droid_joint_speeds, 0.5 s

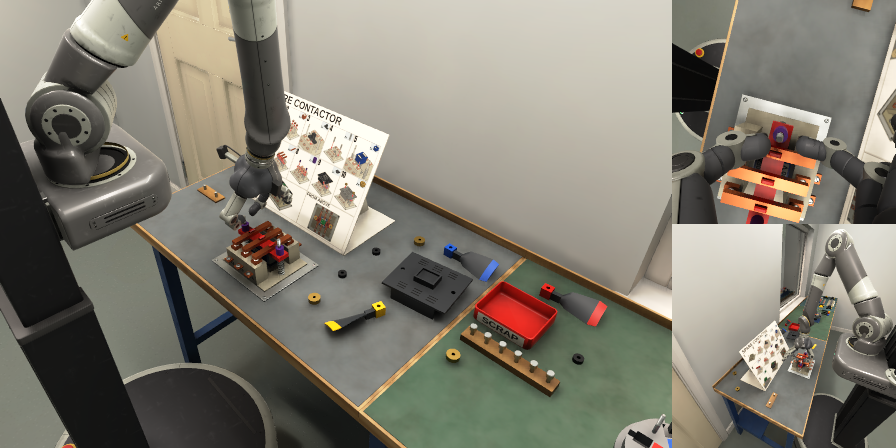R joints 30 37 15 140 16 19 -56, 346 1 102, -11 30 -95, 96 26 -3, 25, tips 0 -26 158, 30 116 164, 0 22 161, -30 117 163. Torso joints 826. Base. Camera -154 -890 831, 52 60 -60, 75 -66 -1

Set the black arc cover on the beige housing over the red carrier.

[-0.06, -0.09, -0.05, 0.02, 0.07, 0.09, -0.09, 0.84, 0.000, 0.000, 0.000, 0.000, 0.012, -0.010, 0.000, 0.000, 0.000, 0.000, 0.008, -0.007, 0.001, 0.000, 0.000, 0.000]
